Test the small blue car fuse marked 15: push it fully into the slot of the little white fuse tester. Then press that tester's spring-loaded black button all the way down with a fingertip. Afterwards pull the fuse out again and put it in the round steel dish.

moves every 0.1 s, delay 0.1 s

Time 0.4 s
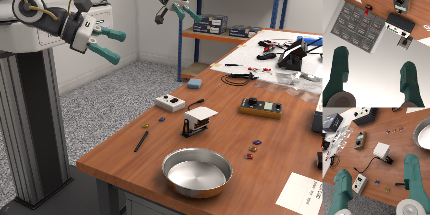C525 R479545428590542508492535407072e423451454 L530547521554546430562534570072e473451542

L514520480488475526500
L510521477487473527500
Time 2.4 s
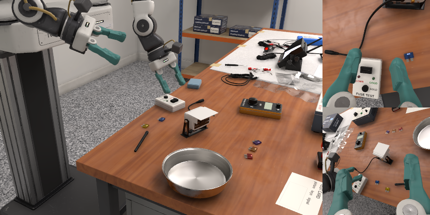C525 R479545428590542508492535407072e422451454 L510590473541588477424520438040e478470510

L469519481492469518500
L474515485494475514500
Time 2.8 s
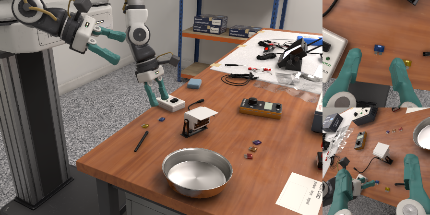C525 R479545428590542508492535407072e422451454 L500596467530594483448501415040e476475504

L498500500
hold
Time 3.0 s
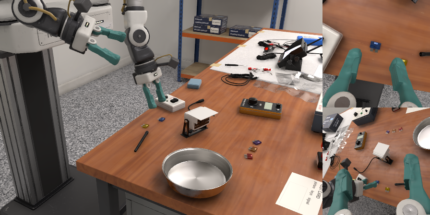C525 R479545428590542508492535407072e422451454 L499597466529594483449500414040e476475503

hold
L500499501500500500500
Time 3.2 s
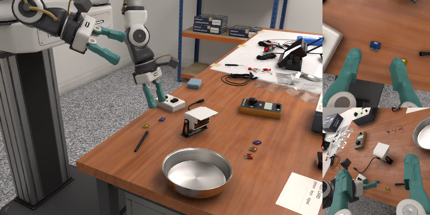C525 R479545428590542508492535407072e422451454 L499597466529594482449500414040e476475504

L500499501500500500486
L501502500
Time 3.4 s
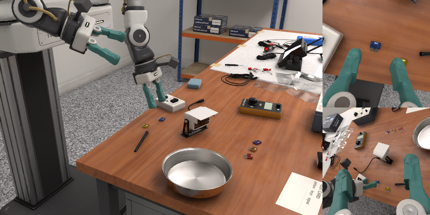C525 R479545428590542508492535407072e422451454 L499597466529594483449500414040e476475504

L503507499
L505513498
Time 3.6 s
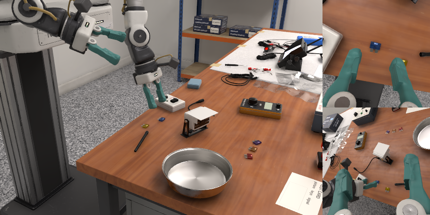C525 R479545428590542508492535407072e422451454 L500598466529594483449500414030e476476503

L508516496
L508517496
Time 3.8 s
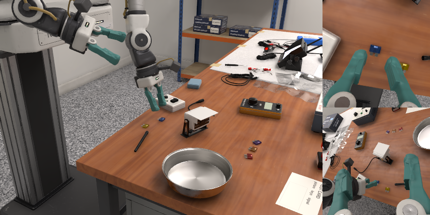C525 R479545428590542508492535407072e422451454 L501601465529594483449500414026e477479502

L507516496
L505513498
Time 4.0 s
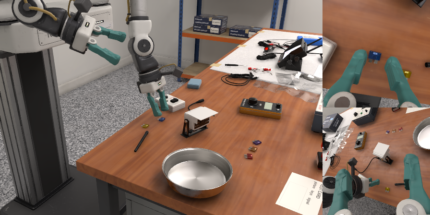C525 R479545428590542508492535407072e422451454 L503605464529594483449500414026e479483501

L503510499
L501506500
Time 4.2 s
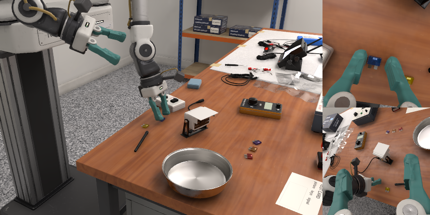C525 R479545428590542508492535407072e422451454 L504607464529594483449500414026e479485500

L499504501
L499502501
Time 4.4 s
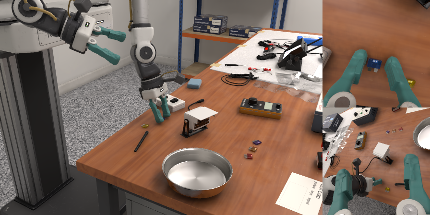C525 R479545428590542508492535407072e422451454 L504608464529594483449500414026e480486500

hold
hold
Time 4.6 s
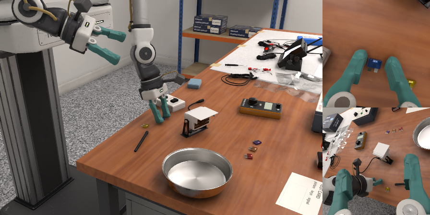C525 R479545428590542508492535407072e422451454 L504608464529594483449500414026e480486500

L500500501500500500491
hold
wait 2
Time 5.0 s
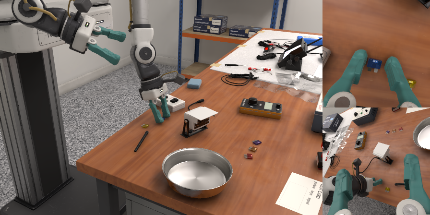C525 R479545428590542508492535407072e422451454 L504608464529594483449500414026e480486500

hold
hold
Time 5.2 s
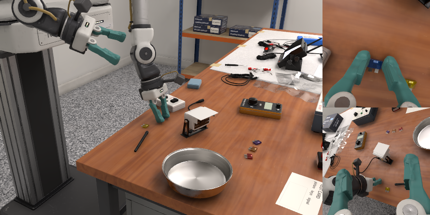C525 R479545428590542508492535407072e422451454 L504608464529594483449500414018e480486500

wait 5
L499499502
hold
hold
